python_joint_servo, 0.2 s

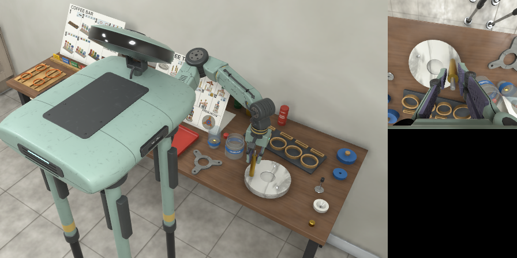R joints -12 108 82 125 -109 -86 -121, 454 -305 133, 0 0 -100, -12 99 0, 24. Torso joints 607. Base. Camera -608 -697 1253, 63 40 -66, 55 -83 2
arm.servo_j([-0.215, 1.881, 1.426, 2.185, -1.903, -1.506, -2.107])
arm.gripper.move(0.024)
torso.move(0.607)
base.move(0.000, 0.000, 0.000)

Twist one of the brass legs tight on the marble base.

arm.servo_j([-0.219, 1.885, 1.428, 2.186, -1.906, -1.498, -2.379])
arm.gripper.move(0.012)
